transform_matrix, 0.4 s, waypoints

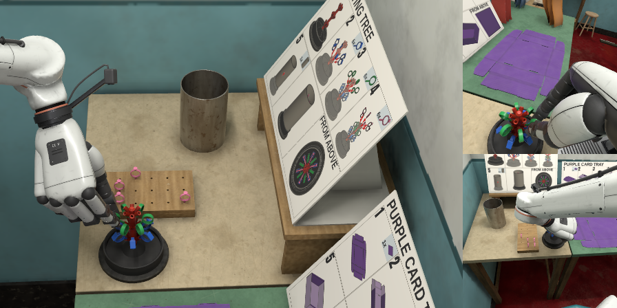R 520 -65 117, 35 -19 -92, -53 -85 -2, 0, tips 21 58 177, 23 76 179, 9 64 89, -15 61 80, -31 59 72. Base. Camera 134 -906 1157, 44 57 -69, 83 -56 6
matrix: 0.774 -0.527 0.351 0.520 -0.490 -0.850 -0.193 -0.065 0.400 -0.023 -0.916 0.117; gripper: 0.000; thumb: 0.021 0.058 0.177; index: 0.023 0.076 0.179; middle: 0.009 0.064 0.089; ring: -0.015 0.061 0.080; little: -0.031 0.059 0.072
base: 0.000 0.000 0.000

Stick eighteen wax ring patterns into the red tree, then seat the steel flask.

matrix: 0.774 -0.525 0.353 0.526 -0.489 -0.851 -0.193 -0.067 0.401 -0.023 -0.916 0.111; thumb: 0.023 0.067 0.174; index: 0.024 0.067 0.176; little: -0.030 0.059 0.073
